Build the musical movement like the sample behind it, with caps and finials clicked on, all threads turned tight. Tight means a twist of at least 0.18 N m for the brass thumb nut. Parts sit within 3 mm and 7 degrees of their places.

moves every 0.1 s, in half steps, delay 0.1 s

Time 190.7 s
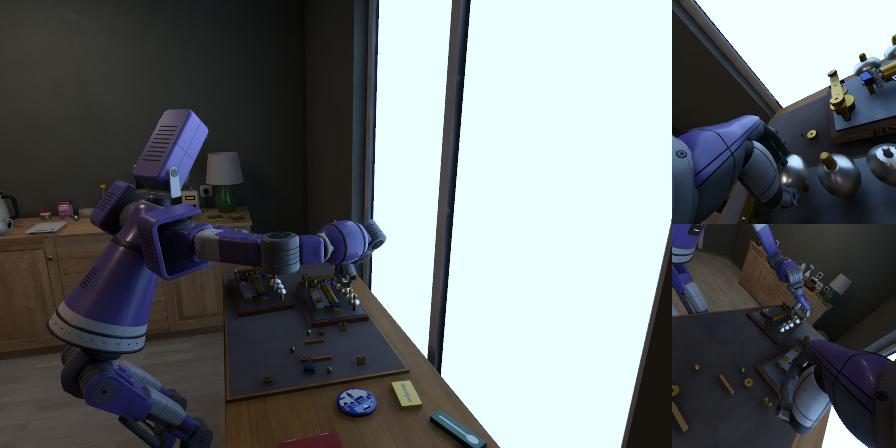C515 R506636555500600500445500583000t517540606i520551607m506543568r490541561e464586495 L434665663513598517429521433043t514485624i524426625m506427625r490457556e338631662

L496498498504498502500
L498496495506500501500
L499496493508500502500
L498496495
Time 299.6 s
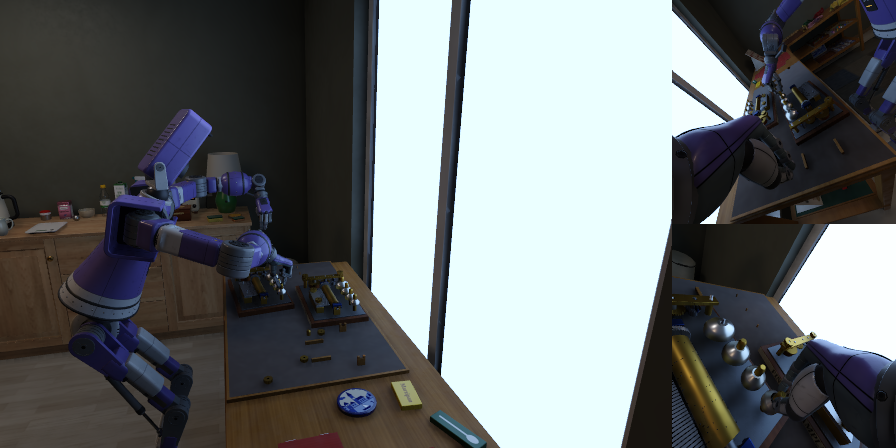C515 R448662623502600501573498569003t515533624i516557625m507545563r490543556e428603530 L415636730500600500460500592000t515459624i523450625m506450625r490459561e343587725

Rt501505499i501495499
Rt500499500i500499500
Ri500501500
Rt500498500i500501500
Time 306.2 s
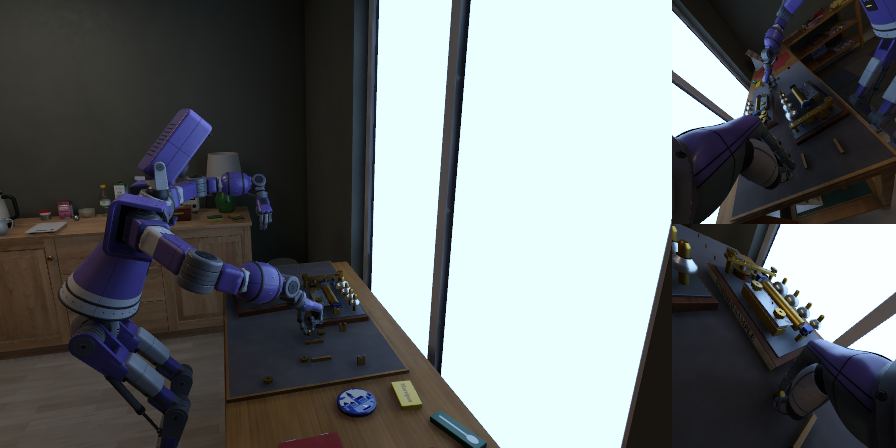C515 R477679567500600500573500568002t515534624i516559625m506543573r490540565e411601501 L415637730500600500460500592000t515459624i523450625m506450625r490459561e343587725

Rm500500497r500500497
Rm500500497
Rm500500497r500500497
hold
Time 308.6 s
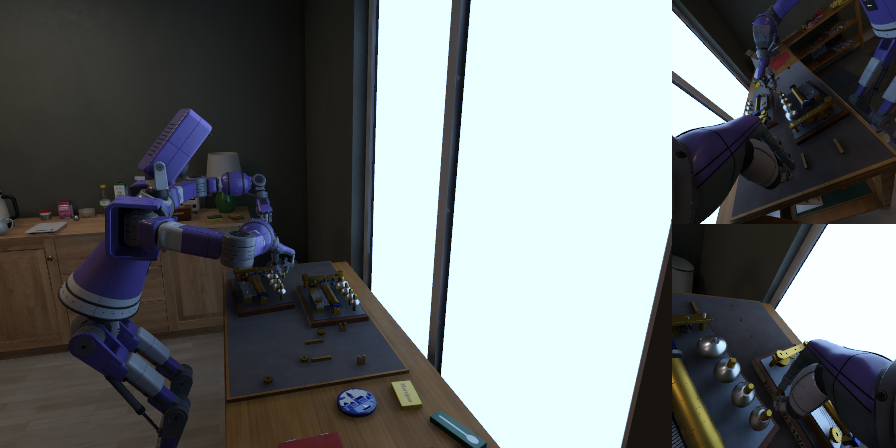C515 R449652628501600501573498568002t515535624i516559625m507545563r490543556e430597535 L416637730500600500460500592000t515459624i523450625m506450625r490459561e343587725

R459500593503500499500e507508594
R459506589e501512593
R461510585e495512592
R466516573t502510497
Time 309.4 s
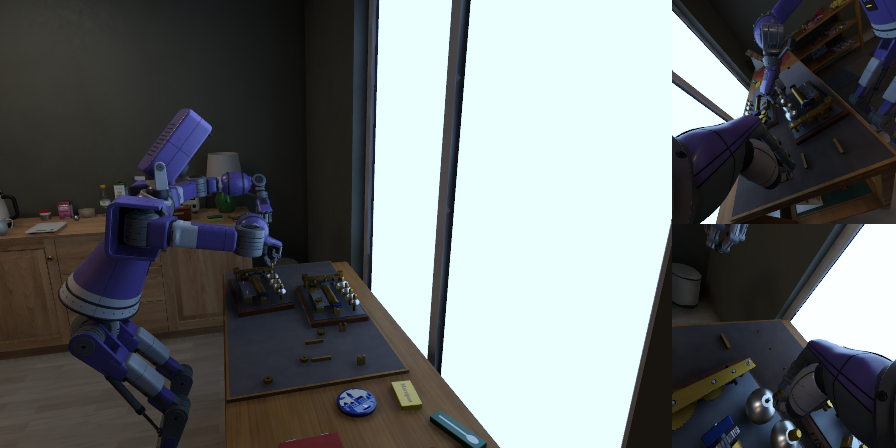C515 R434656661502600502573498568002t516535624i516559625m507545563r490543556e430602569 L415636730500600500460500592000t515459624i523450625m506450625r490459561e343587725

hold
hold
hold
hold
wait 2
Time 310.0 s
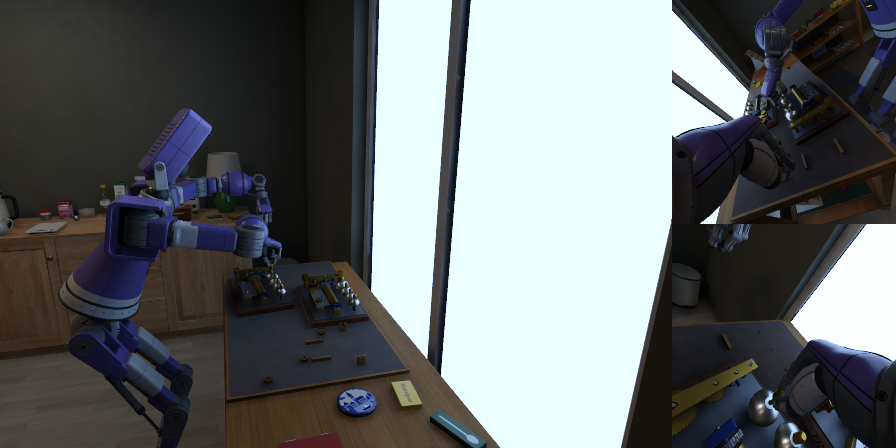C515 R434657662502600502573497568002t516535624i516559625m507545563r490543556e430603570 L415636730500600500460500592000t515459624i523450625m506450625r490459561e343587725

R500504500
R501506498497500501500
R501510498
R502512501
R500512500
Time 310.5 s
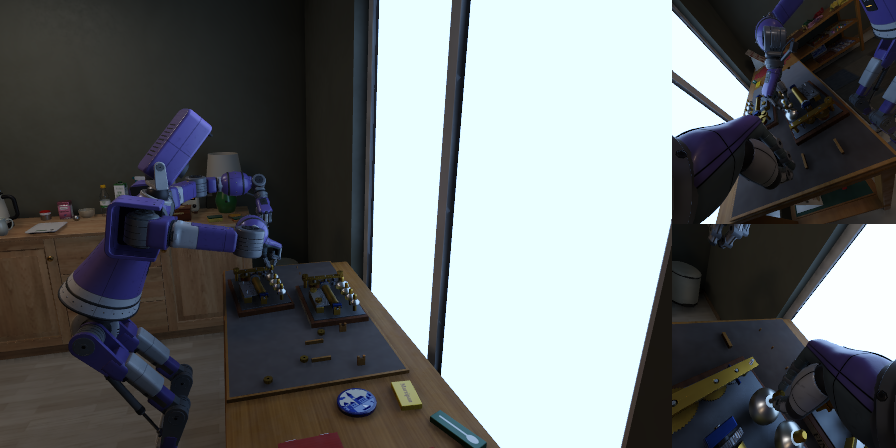C515 R434658662502600501573498568002t516535624i516559625m507545563r490543556e430603570 L415636730500600500460500592000t515459624i523450625m506450625r490459561e343587725

R500508500
hold
hold
R500500500
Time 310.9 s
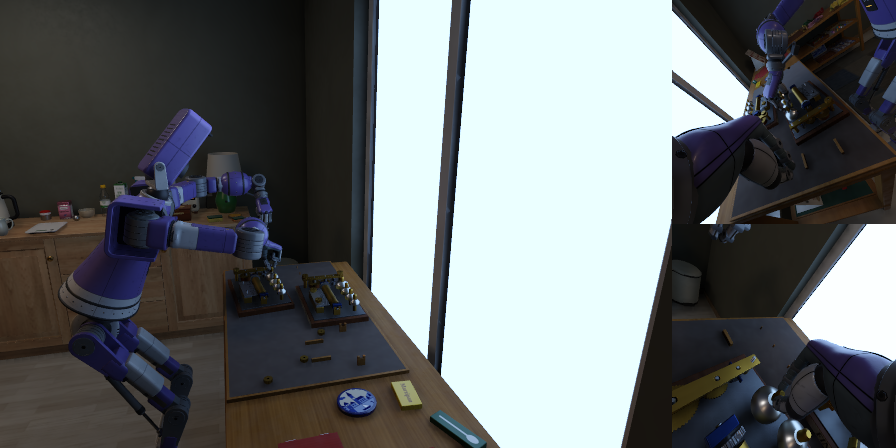C515 R434660662502600501573498568002t516535624i516558625m507545563r490543556e429605570 L415636730500600500460500592000t515459624i523450625m506450625r490459561e343587725

hold
hold
R500504500
R500508500
R500508500
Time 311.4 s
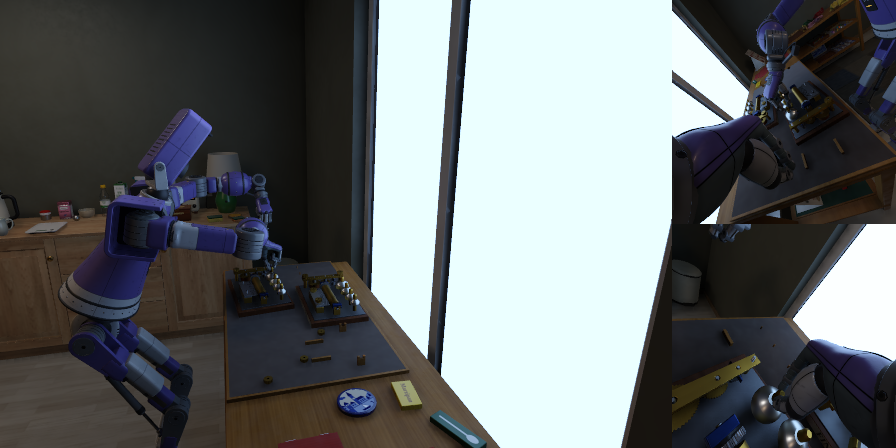C515 R434661662502600501573498568002t516535624i516558625m507545563r490543556e429605570 L415636730500600500460500592000t515459624i523450625m506450625r490459561e343587725

R500506500
R500504500
hold
R500502500
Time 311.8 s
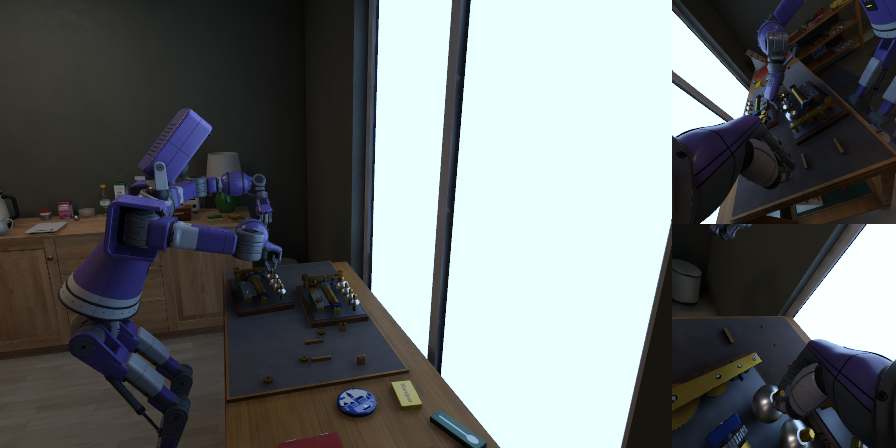C515 R434662662502600501573498568002t516535624i516558625m507545563r490543556e429606570 L415636730500600500460500592000t515459624i523450625m506450625r490459561e343587725

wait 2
Rt501505498i500495498 L502502490500498500500
Rt500499500i500499500 L506506477500496500500
Ri500501500 L510510459500494500500
Rt500499500i500502500 L517514440500492500500
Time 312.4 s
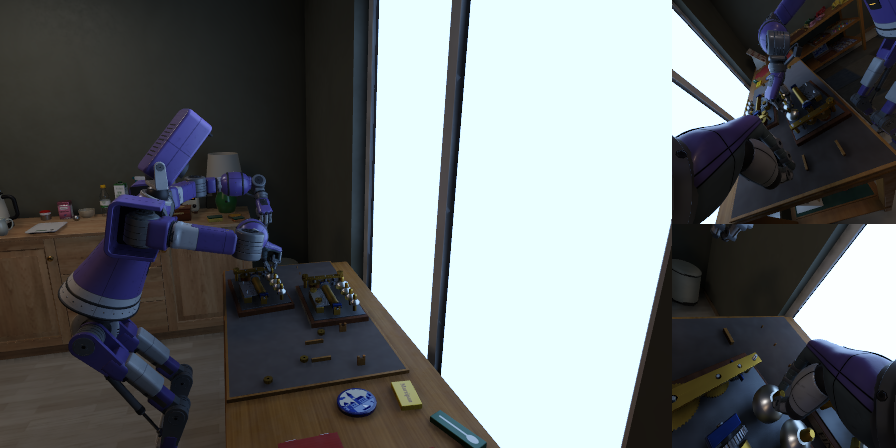C515 R434662662502600501573498568003t516534624i516559625m507545563r490543556e429606570 L416637727500600500458500591000t515459624i523450625m506450625r490459561e342587725

R500498500t500498500i500502500 L522520424500490500500
R501496498t500497500i500503500 L523524412500488500500
R501484498t500495500i500505500m500499504r500499504 L524524405498486499500
R503474495500498500500t500498500i499503500r500499505e505478494 L525522403498486499500e507498499
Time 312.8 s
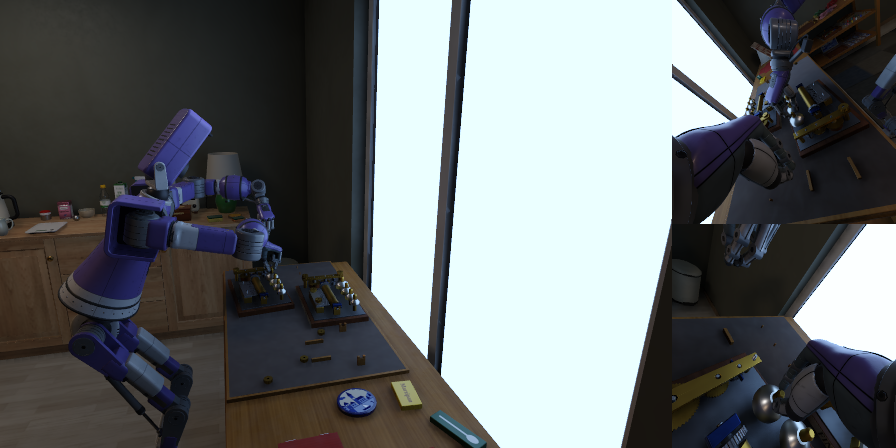C515 R434661662502600501573498568006t516532624i516561626m507545563r490543556e429606570 L420641711499600501452499588000t515459624i523450625m506450625r490459561e340588725

R506466478t500493500i499507500m500499508r500499505 L525524403498486499500
R510462459500496500500t499489500i499511500r500499505 L527524402499486497500
R515468434500494500500t500484500i500515500r500499505 L527526404500486500500
R521474417500492500500t500482500i500517500m500500502r500499504 L525524403500486500500
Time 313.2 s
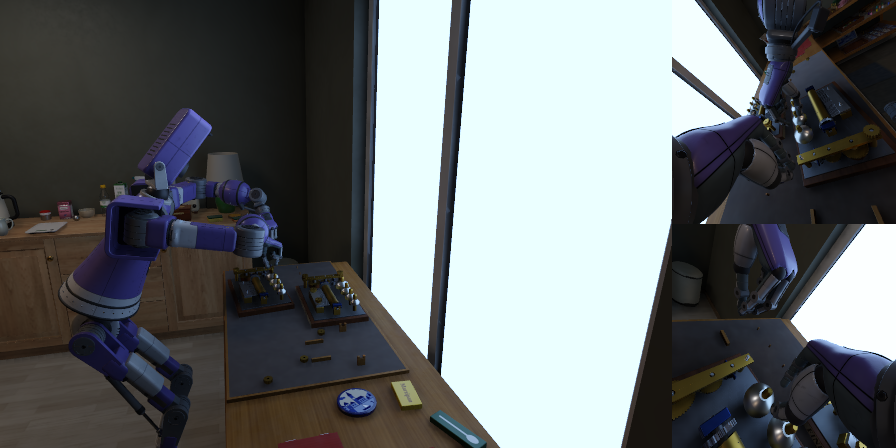C515 R435655657502600501572498570017t515525624i515569626m507543570r490541562e431601565 L426646691500600500443500582000t515459624i523450625m506450625r490459561e343589725

R521484406499490502500t500485500i500515500m500500503e503480398 L525524408498486499500e544498491
R524486396499490502500e495476387 L523526412498488499500e552496489
R525486393499490502500e485480385 L519526430500490500500
R524488396497490501500t500498500e476484390 L513524449500492500500
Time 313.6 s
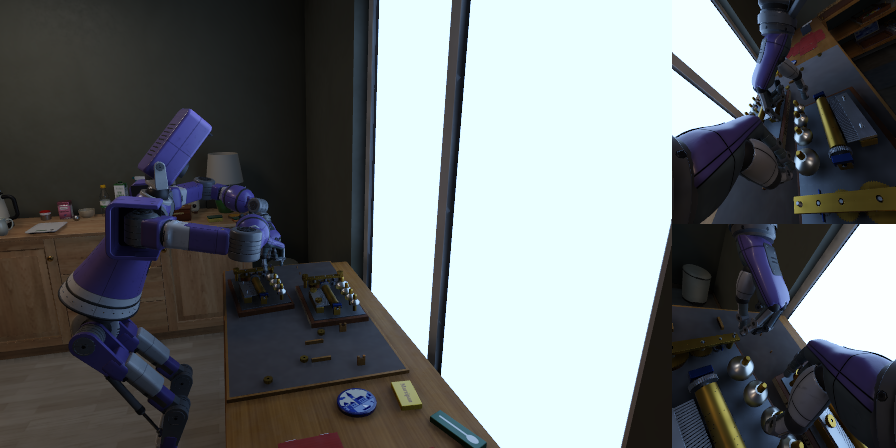C515 R440650637502600501567498574045t515506624i515588626m507543574r490540566e431597542 L431652670500600500435500576000t515459624i523450625m506450625r490459561e353589722

R524488396497488501500e467482395 L508520468
R524488396499488502500e458480395 L504514486499498497500
R524488395499490502500e450480398 L502508496
R526488395500490500500e445482409 L498502499500498500500
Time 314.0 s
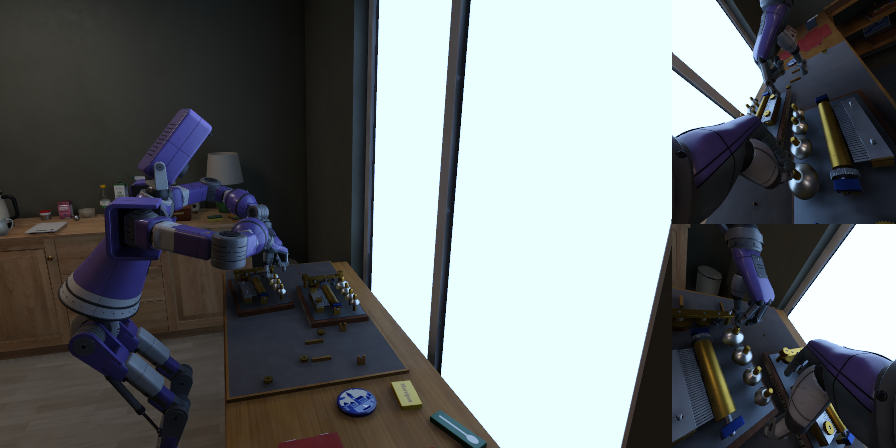C515 R445648614501600501560499580047t515504624i515589626m507543574r490540566e424593519 L434657662500600500432500573000t515459624i523450625m506450625r490459561e359590721

R525488397500490500500
R524488396499490502500
R524488396497490501500
R526488395497490501500
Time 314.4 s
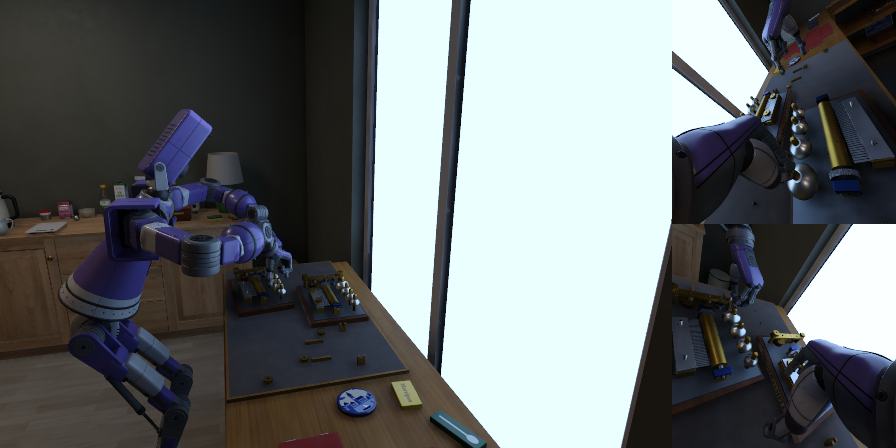C515 R450645591501600501554498584047t515504624i515589626m507543574r490540566e411590500 L433657662500600500431500573000t515459624i523450625m506450625r490459561e358590721

R526488395500488500500
R524488396500488500500
R524488395497490501500
R524488396497490501500
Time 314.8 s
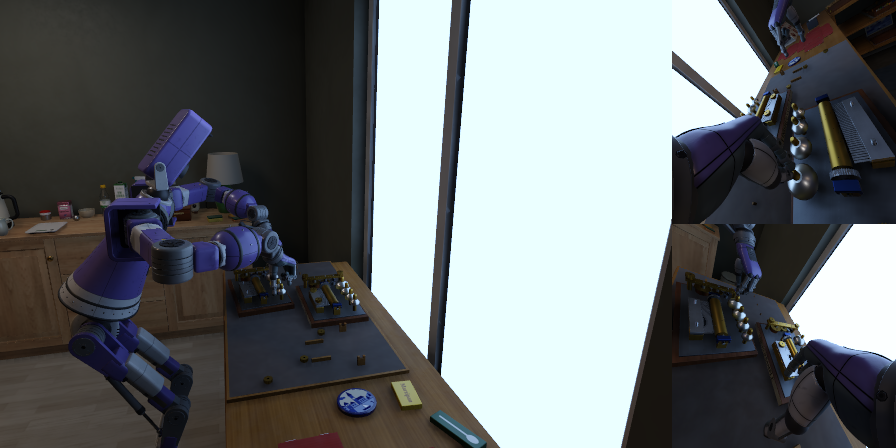C515 R456642568501600501547498588047t515504624i515589626m507543574r490540566e398590489 L433657662500600500431500573000t515459624i523450625m506450625r490459561e358590721

R524488396499488502500
R525488399500488500500
R525488397498490499500
R523488398497490501500e492492494
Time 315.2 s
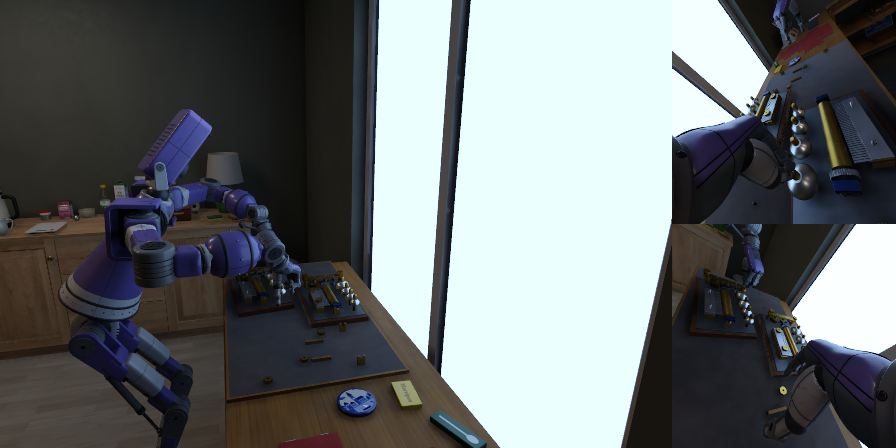C515 R461639545500600501540499592047t515504624i515589626m507543574r490540566e390589484 L433657662500600500431500573000t515459624i523450625m506450625r490459561e358590721

R520490410497490501500e498490499
R520492423498492499500
R514494445498494499500
R508496468
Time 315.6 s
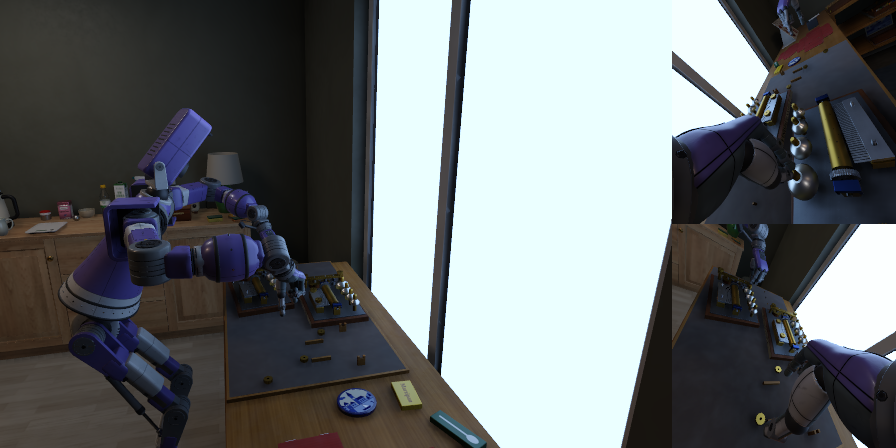C515 R465637525500600500534500594047t515504624i515589626m507543574r490540566e389588484 L433657662500600500431500573000t515459624i523450625m506450625r490459561e359589721

R503498484
hold
hold
hold
hold
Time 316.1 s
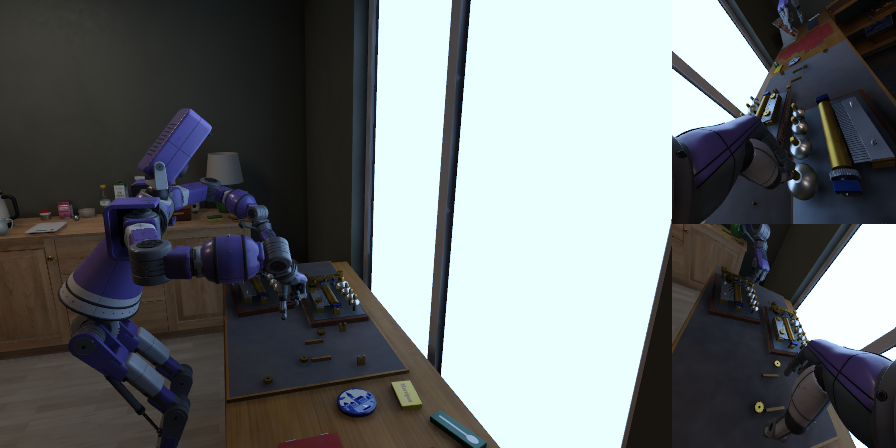C515 R466636520500600500532500595047t515504624i515589626m507543574r490540566e390588484 L433657662500600500431500573000t515459624i523450625m506450625r490459561e359589721

L503506499
L503512499
L500518500
L500520500
L500520500
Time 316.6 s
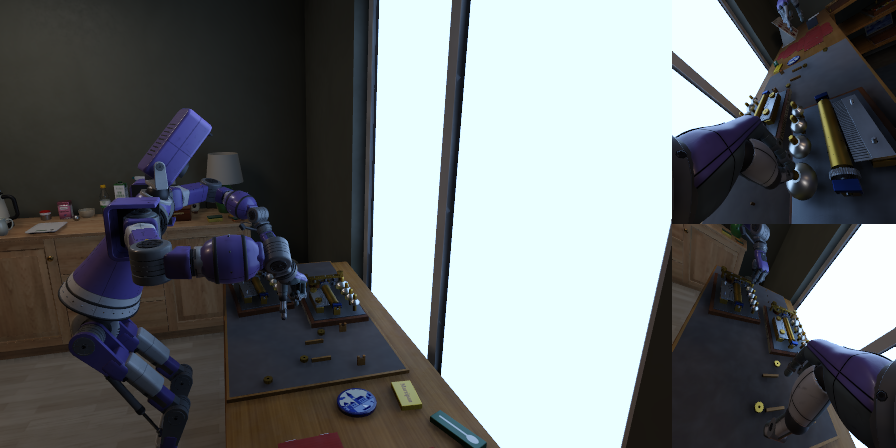C515 R466636520500600500532500595047t515504624i515589626m507543574r490540566e390588484 L434659662500600500431500573000t515459624i523450625m506450625r490459561e359590720

L497524501t501493498i499506498m500503499
L497530501t501493498r500500501
L497532501
L497532501t501492497
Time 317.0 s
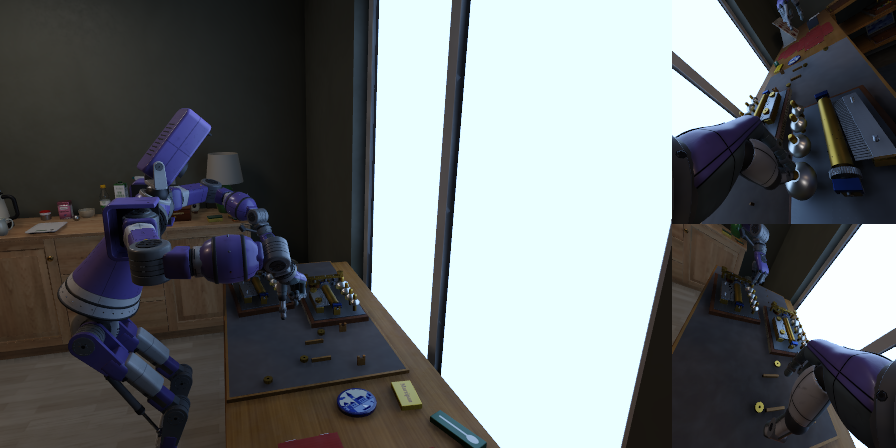C515 R466636520501600500532500595047t515504624i515589626m507543574r490540566e390588484 L434660662501600500431501573000t515460624i524451625m506452624r490459561e359591720

R504502500 Lt501490497i498505498m499503499r500500499
hold
Lt501488496i498506498m500504499
Lt501491497i499505498m500502499
Lt501492498i499504499m500501500
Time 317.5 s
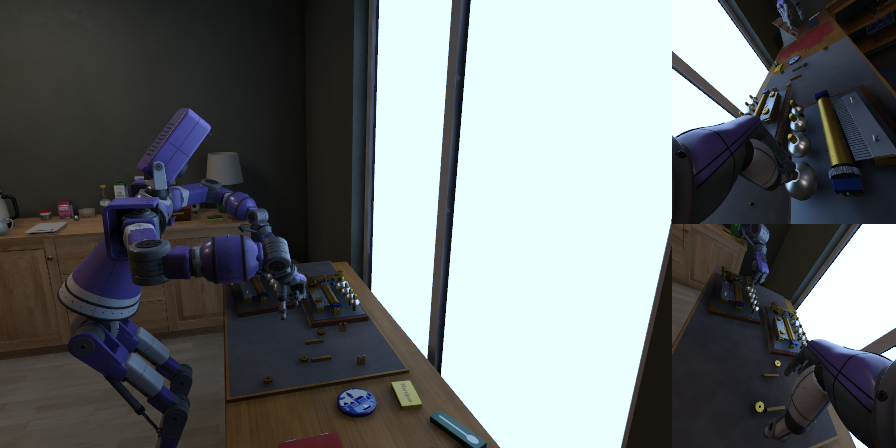C515 R466636520501600500532500595047t515504624i515589626m507543574r490540566e390588484 L434660662501600500431501573000t515460624i524452625m506452624r490459560e360591720

hold
L497526501
L497516501r500500501
L499498497
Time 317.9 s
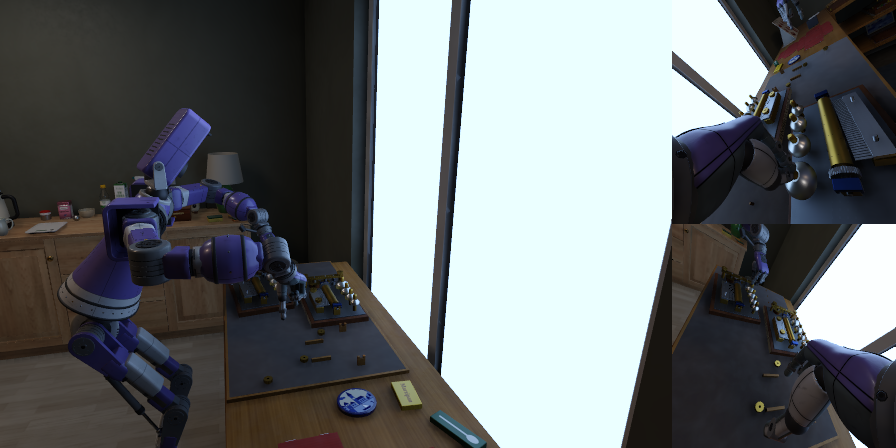C515 R466636520501600500532500595047t515504624i515589626m507543574r490540566e390588484 L434660662501600500431501573000t515460624i524453625m506452624r490459560e360591720

L502478492
L509464471t501493498i499500499m500501499
L516466452
L521488441t501492498m500502499e550488477
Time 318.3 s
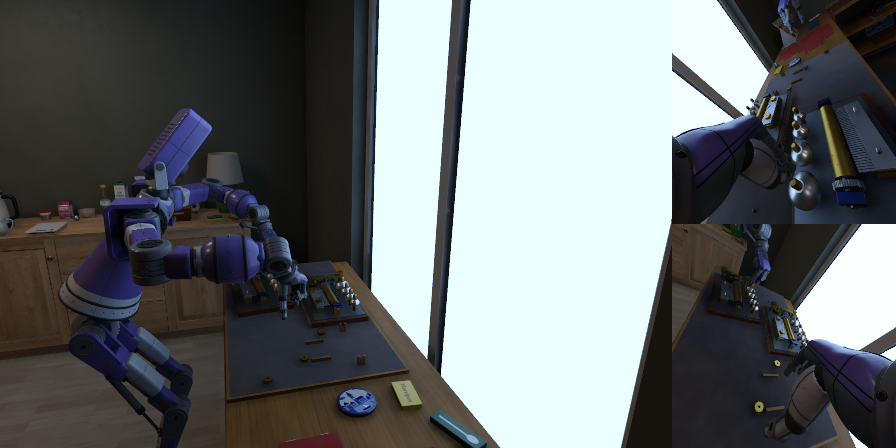C515 R466636520500600500532500595047t515504624i515589626m507543574r490540566e390588484 L435655658500600500431500573000t514459624i523453625m506451625r490459561e361590720

L522512442t502490497i499502499m500504499
L514526460t502489496m500504498r500500499
L506528483t502492497i499501499m500503498
L502526496t501494498i500500499m500502499r500499498
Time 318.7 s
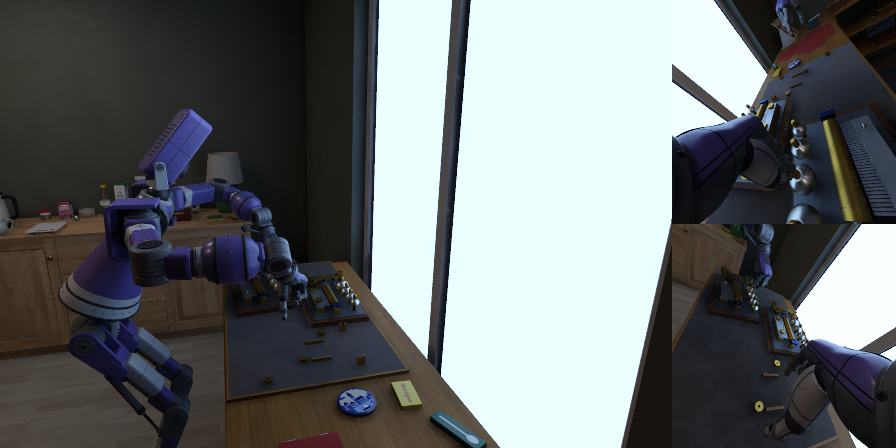C515 R467636520500600500532500595047t515504624i515589626m507543574r490540566e390588484 L439658648500600500431500573000t514459624i523453625m506451625r490459561e370589715

L500524500t501497499i500499500m500500499
L498522499t502493498i500504499m500503499r499500500
L497528501r500501501
L497530501r500501502
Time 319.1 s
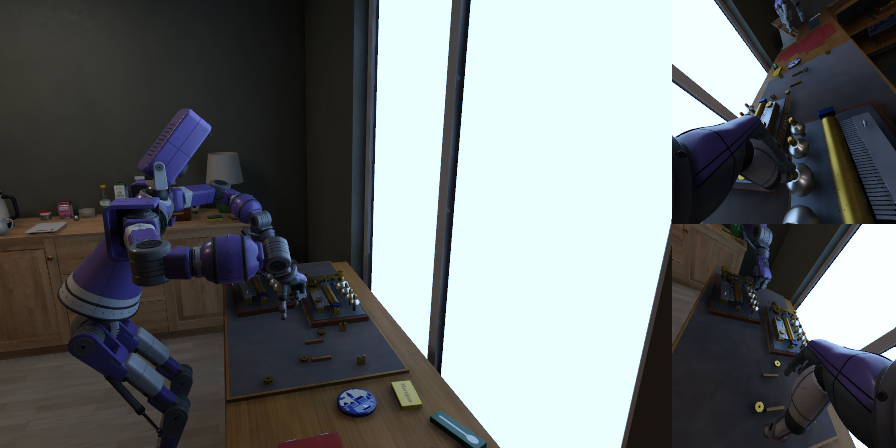C515 R466636520501600500532500595047t515504624i515589626m507543574r490540566e390588484 L439660647501600500431501573000t514460624i523453625m506453623r490458560e371591715

L497532501
hold
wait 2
L497524501
L497516501
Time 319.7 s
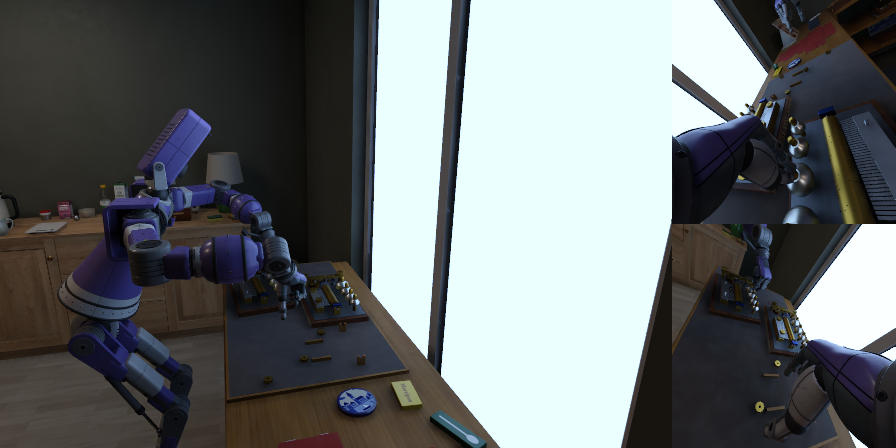C515 R466636520501600500532500595047t515504624i515589626m507543574r490540566e390588484 L439660647501600500431501573000t515462625i524454624m506454623r490459561e371592715

L498498499
L499478493499498502500
L508464473500490500500e515478491
L516466455500484500500t500495499i499498500m500499500r500500501e534474478
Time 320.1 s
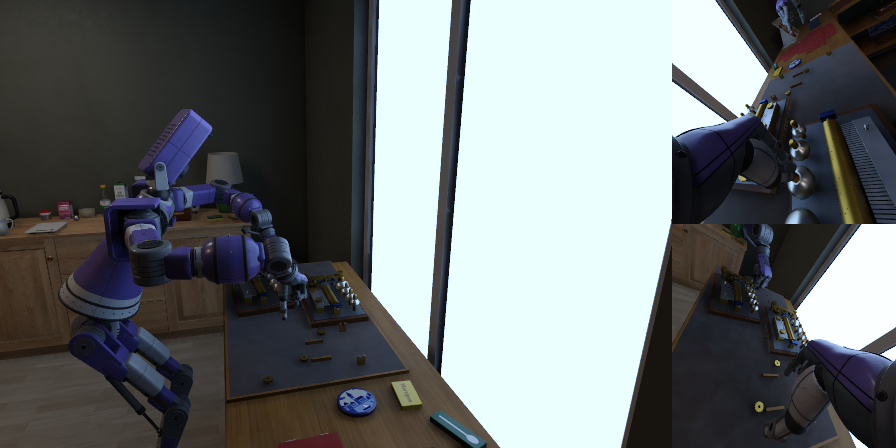C515 R467636520500600500532500595047t515504624i515589626m507543574r490540566e390588484 L439657646500600500430500571000t515460625i524453625m507452625r490459561e371591715

L518488447500480500500r500500502e542494471
L517512448500480500500t501491497i498501499m499502499e540512470
L512526464500486500500t501490496i499504498m499504498r500500499
L507528485t501488495i499505498m499505497
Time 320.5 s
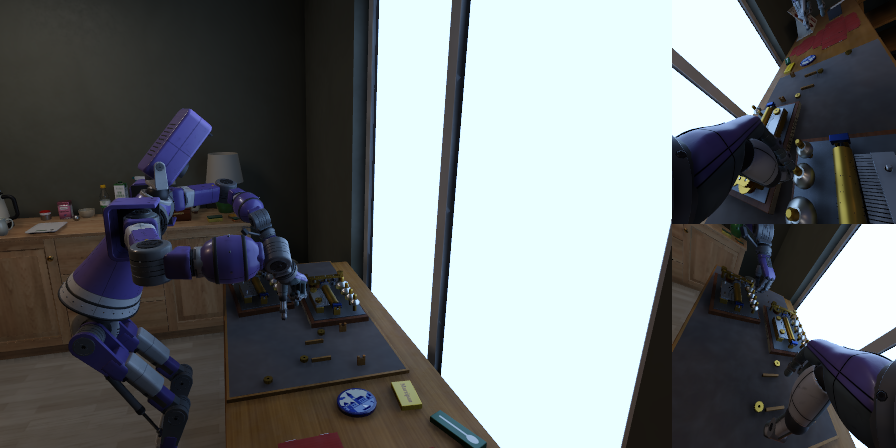C515 R467636520500600500532500595047t515504624i515589626m507543574r490540566e390588484 L443656635500600500421500561000t515458624i523450625m506450625r490459563e379589709

L501528498t501487495i498506498m500506497r500500497
L498522499t501496498i499502499m500502499r500500497
L498522499t501495498i499503499r500499498
L500530500t501486495i498507497m499505497
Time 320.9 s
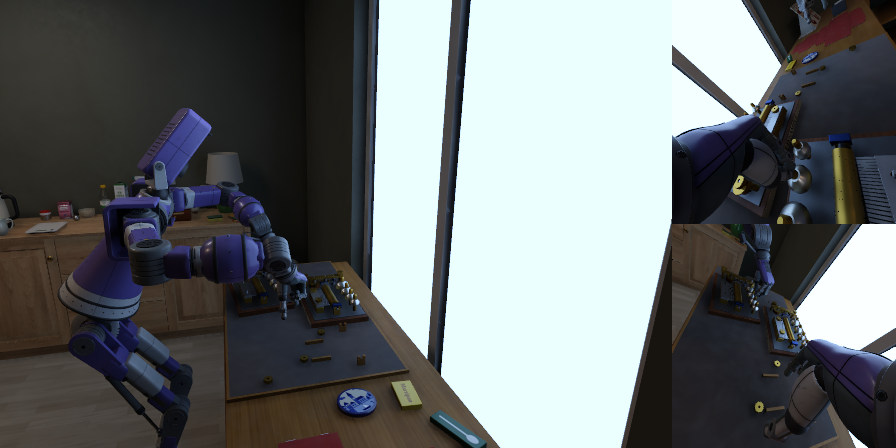C515 R466636520501600500532500595047t515504624i515589626m507543574r490540566e390588484 L444660634501600500420501560000t515458624i524450625m506452624r490459560e381592707

L497532501t502483493i498508497m499506497r500499499
L497532501t502482493i497510496m499507497r500499498
Lt503481492
Lt502485495
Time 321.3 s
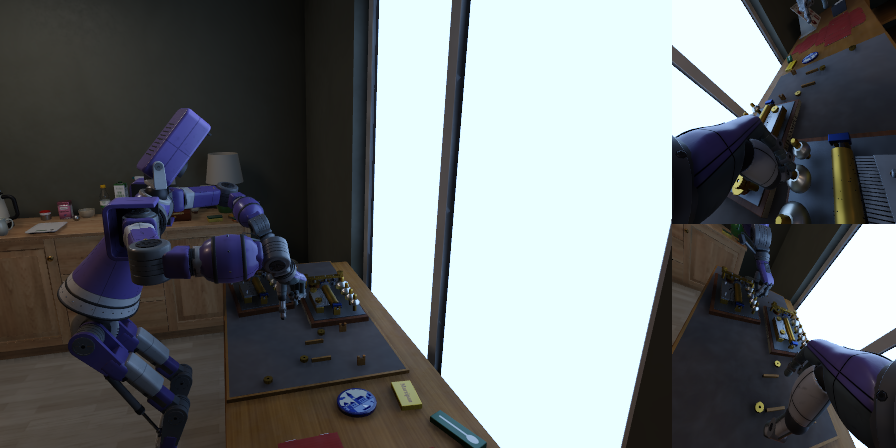C515 R466636520501600500532500595047t515504624i515589626m507543574r490540566e390588484 L443660634501600500420501560000t514457623i524452625m504452624r490458558e381593707

Lt502491498i498506498m502504499
Lt502495499i499504499m502502500r500501501
Li499501499m501501499r500501503
Lt500497499i499500500m500499500
Lt500495498i499501499m500500499r500501503
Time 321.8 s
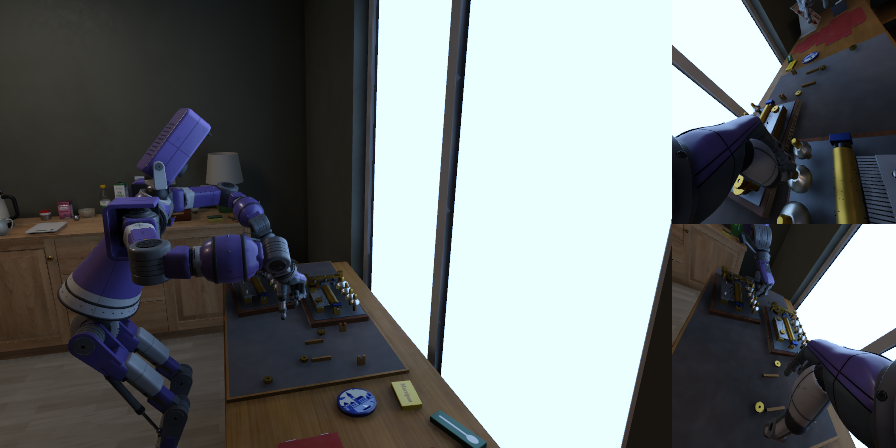C515 R466636520501600500532500595047t515504624i515589626m507543574r490540566e390588484 L444660634501600500420501560000t515458624i524452625m506453624r490458558e381593707

L497526501t501490497i498503499m500502499
L498518499t501489496i498504498m500503498r500499500
L499500497t502488496i498504498m500504498r500499499
L501482494499498502500t502487495i498506497r500499498
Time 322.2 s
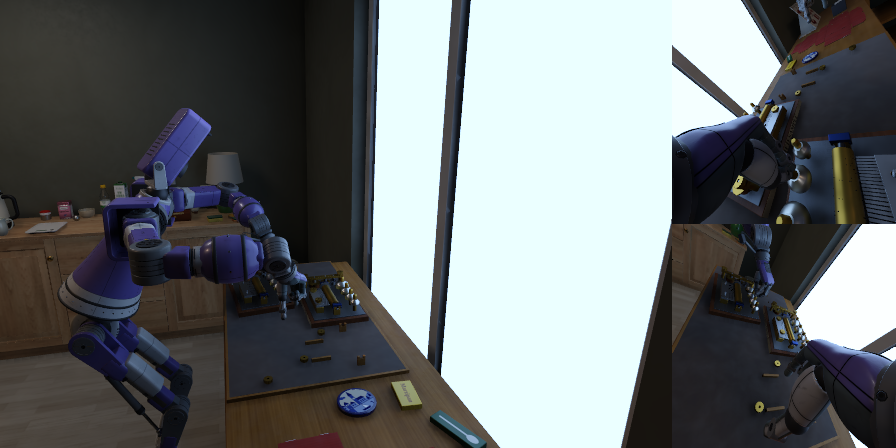C515 R466636520501600500532500595047t515504624i515589626m507543574r490540566e390588484 L444660634501600500420500560000t515457623i523451625m506452624r490459561e381593707

L508466477500490500500t502486495m500505498r500500498e517482486
L514464460500482500500t502485494i498507497m499506497r500500498e529484476
L516486452500480500500t502484494i498508497e535502468
L517510453500480500500t502483493i498509496m499507496r500499498e537512462
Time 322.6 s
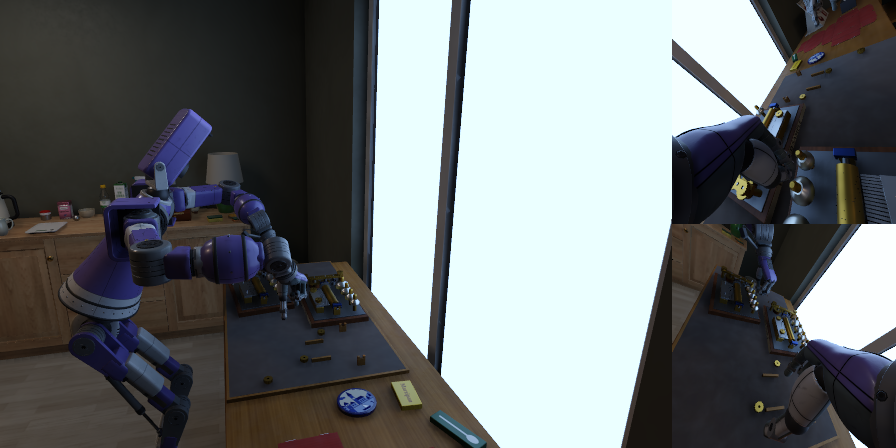C515 R466636520500600500532500595047t515504624i515589626m507543574r490540566e390588484 L445654630500600500416500554000t515456623i523450625m506451624r490458559e385590705

L512526468500486500500t502483493m500508496
L506528487t502482492m500508495
L502528496r500500499
L498524499t501490496i497506498m500504498r500499498
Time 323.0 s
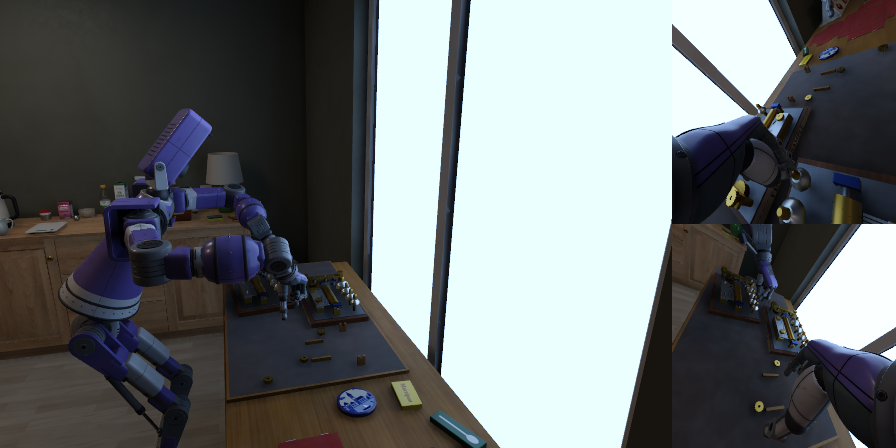C515 R467636520500600500532500595047t515504624i515589626m507543574r490540566e390588484 L448658623500600500411500545000t515455623i524451625m506452624r490457557e390593699

L498522499500500500500t501496498i498506498m500503499
L500530500t501497499r500500501
L500532500m500503499r500502504
L497534501r500502505
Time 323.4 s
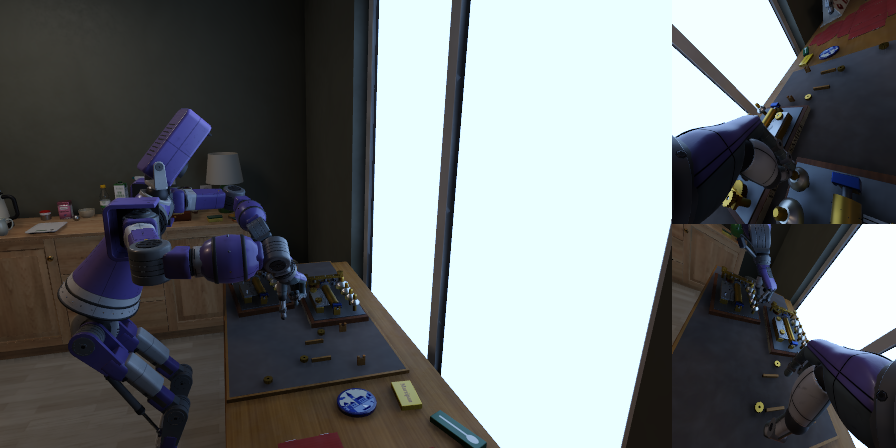C515 R466636520501600500532500595047t515504624i515589626m507543574r490540566e390588484 L448660622501600500411501545000t515456623i524451625m506452624r490456555e390595698

hold
L497536501r500501502
hold
Lr500500501
hold
Lr500500501
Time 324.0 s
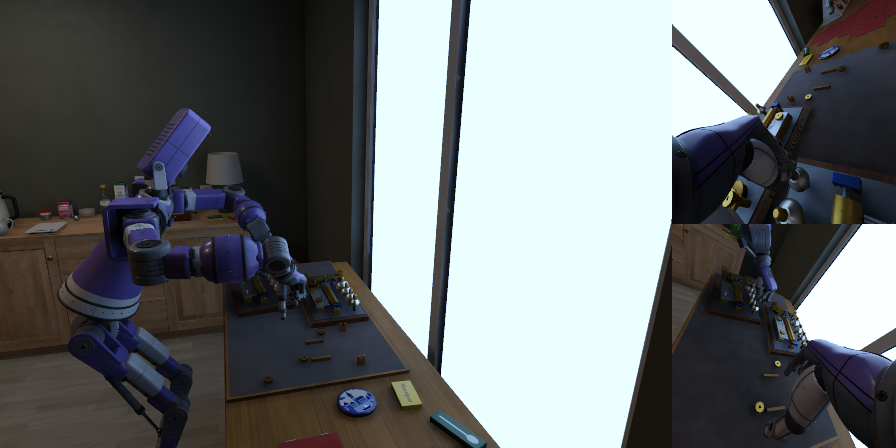C515 R466636520501600500532500595047t515504624i515589626m507543574r490540566e390588484 L448660622501600500411501545000t515457623i524451625m506452624r490459561e390595698

L497534501
L497532501
L497526501
L497514501
L497500501
L497484501e499484502
L498472499t501494498i498502499m500502499
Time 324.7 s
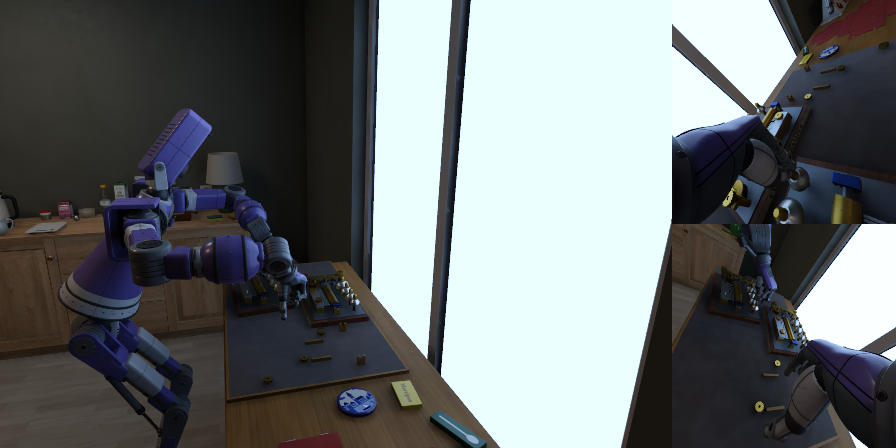C515 R467636520500600500532500595047t515504624i515589626m507543574r490540566e390588484 L448659622500600500411500545000t515457623i525451625m506452625r490459562e390595698

L498470499t501492497i498503498m500502498r500500499
L500478500t501491497m500503498
Lt501490497i498505498
L500498500t501490496i498506498m499504498r500499499
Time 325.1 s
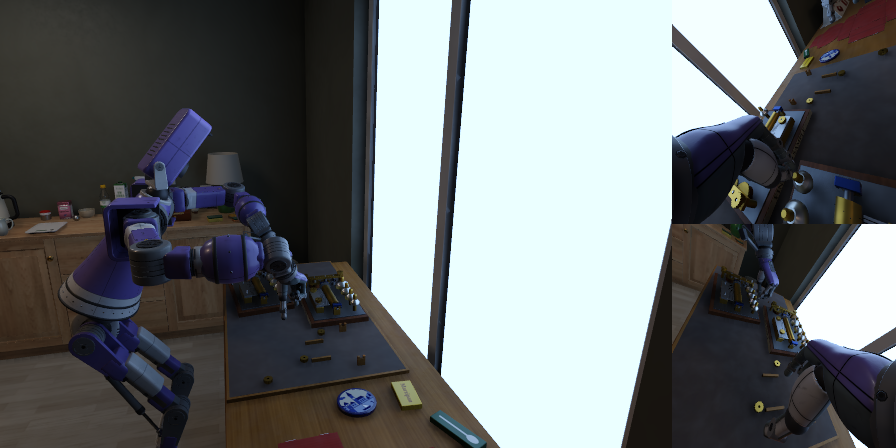C515 R466636520500600500532500595047t515504624i515589626m507543574r490540566e390588484 L448654622500600500411500545000t516457623i524450625m506451624r490459561e390591699

Lt501489496m499505498r500499498
Lt501488495i498508497m499506497
Lt500496499i499504499m500502499r500499497
Lt500499500i499502499m501500500 B499498500
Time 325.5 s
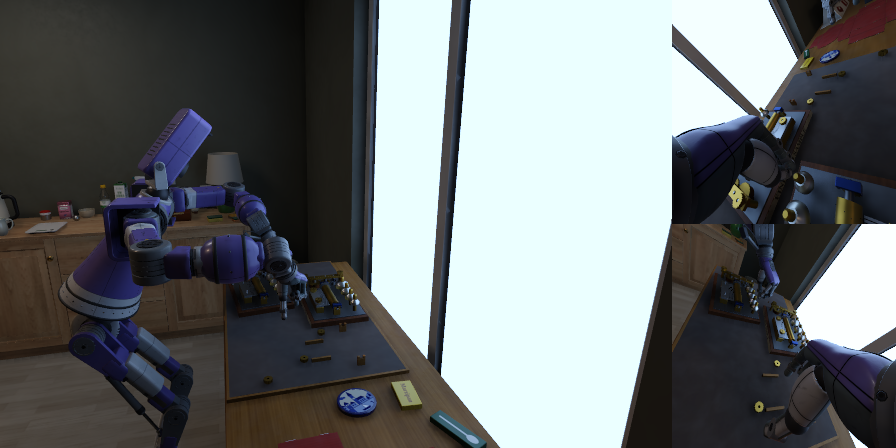C515 R467636520500600500532500595047t515504624i515589626m507543574r490540566e390588484 L448653622500600500411500546000t515455623i524450625m506451625r490458559e390591699

Lt500500499i499501499m500499500r500501500 B498494500
Lt500500499r500501503 B496490500
Lt500499499r500501504 B494486500
Lt500497499 B492482500
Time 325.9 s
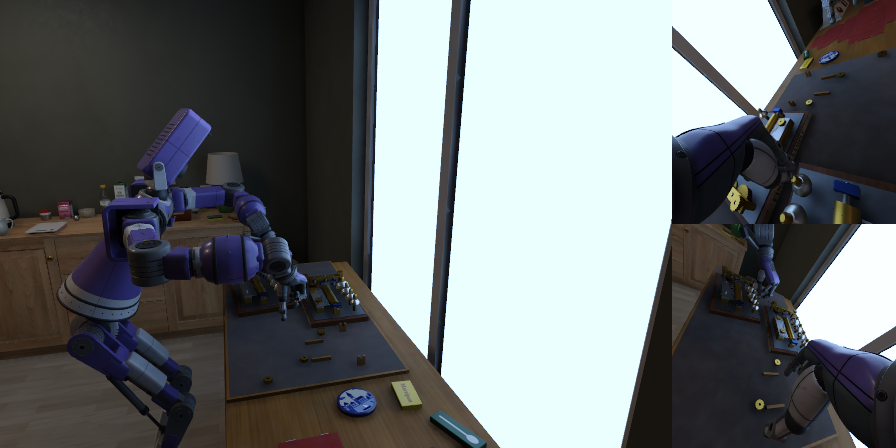C515 R466636518500600500532500595047t515504624i515589626m507543574r490540566e390588481 L447653620500600500411500546000t515458624i523451625m506451625r490458558e390591697

Lt500497499i501499500r500500501 B490479500
B489476500
B488472500
Lt500498499 B487469500
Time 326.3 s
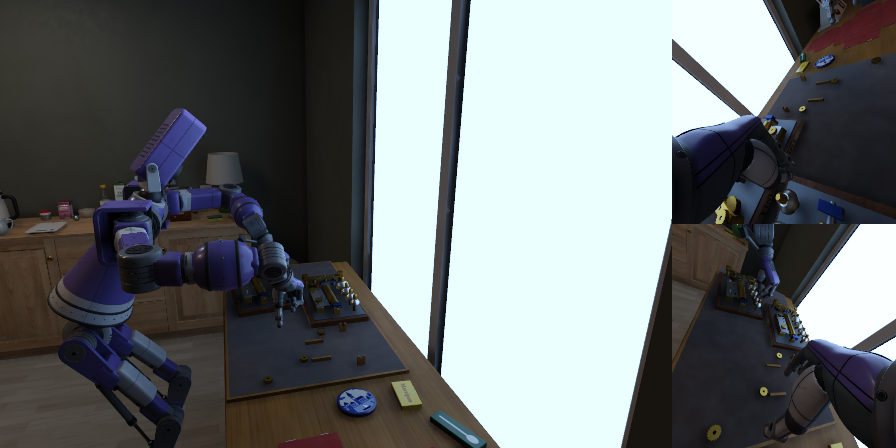C515 R464636508500600500532500595047t515504624i515589626m507543574r490540566e388588472 L446653611500600500411500546000t515459624i524452625m506451624r490459561e388591687

Li500498500 B486468500
B485467500
B484465500
Li501498500 B483463500
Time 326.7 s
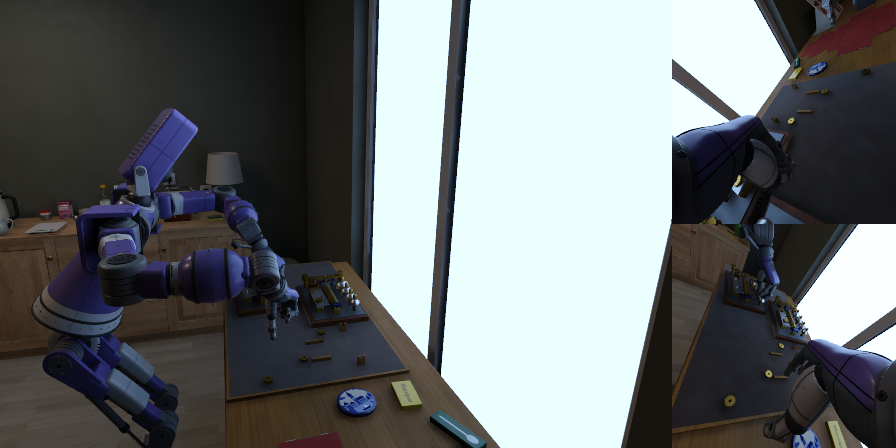C515 R462636493500600500532500595047t515504624i515589626m507543574r490540566e385588457 L443654595500600500411500546000t515459623i524452625m506451624r490459561e386591672

Lt500498499 B484463499
L500500500 B484462499
B483461500
B484463500
